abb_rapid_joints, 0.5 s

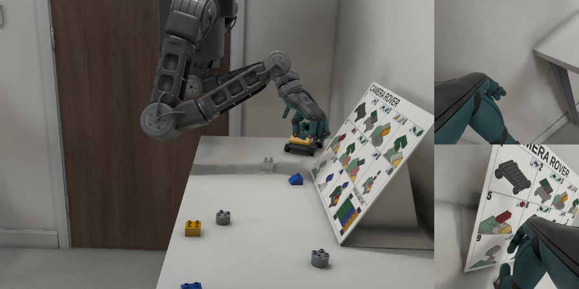R joints -16 21 7 139 2 -94 38, 388 -352 103, -1 1 -100, 84 -54 -2, 11, tips 18 29 106, 17 65 107, 6 44 74, -10 40 66. L joints -27 11 -4 139 1 -74 11, 360 232 41, 1 0 -100, -100 0 -1, 96, tips 15 12 123, 21 -106 124, 4 -106 125, -13 -107 122. Torso joints 304. Base. Camera 359 -1556 449, -17 94 -29, 98 18 1
T_ROB_R: MoveAbsJ [-16.3,21.1,7.4,138.8,1.7,-93.8,37.7], vmax, fine, tool0;
T_ROB_R: g_MoveTo 10.8;
T_ROB_R: Set_thumb [17.7,28.7,106.0];
T_ROB_R: Set_index [17.5,65.5,107.4];
T_ROB_R: Set_middle [6.4,43.6,74.4];
T_ROB_R: Set_ring [-10.0,39.8,66.4];
T_ROB_L: MoveAbsJ [-27.4,10.9,-3.5,139.1,1.3,-73.9,11.1], vmax, fine, tool0;
T_ROB_L: g_MoveTo 96.0;
T_ROB_L: Set_thumb [15.0,12.0,123.1];
T_ROB_L: Set_index [21.1,-105.7,124.2];
T_ROB_L: Set_middle [4.0,-106.2,125.3];
T_ROB_L: Set_ring [-12.6,-106.9,121.5];
Set_torso [304.5];
Set_base [0.0,0.0,0.0];

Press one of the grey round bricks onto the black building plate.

T_ROB_R: MoveAbsJ [-17.5,24.6,24.2,127.9,11.7,-86.8,33.2], vmax, fine, tool0;
T_ROB_R: g_MoveTo 10.7;
T_ROB_R: Set_thumb [17.8,28.7,105.9];
T_ROB_R: Set_index [17.1,65.3,107.3];
T_ROB_R: Set_middle [6.4,43.7,74.6];
T_ROB_R: Set_ring [-10.0,39.7,66.5];
T_ROB_L: MoveAbsJ [-27.4,10.9,-3.6,139.0,1.1,-73.8,11.1], vmax, fine, tool0;
Set_base [0.1,0.0,0.0];
